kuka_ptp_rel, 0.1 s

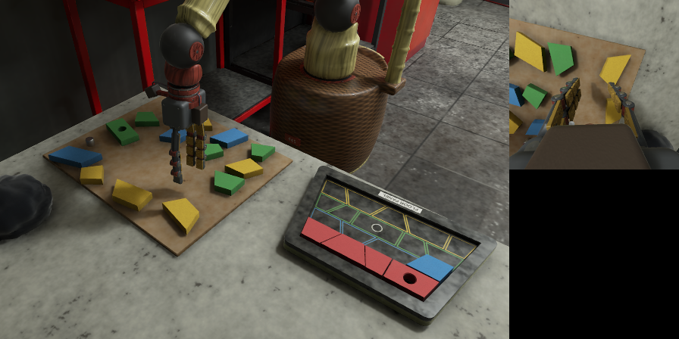R joints -2 19 29 83 2 44 -104, 666 28 102, 9 3 -100, 96 25 9, 60. Torso joints 107. Base. Camera 1138 609 709, -60 -49 -64, -65 76 2

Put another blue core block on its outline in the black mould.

PTP_REL {A1 1.91, A2 1.63, A3 -0.76, A4 -1.78, A5 -0.29, A6 1.57, A7 -2.19}
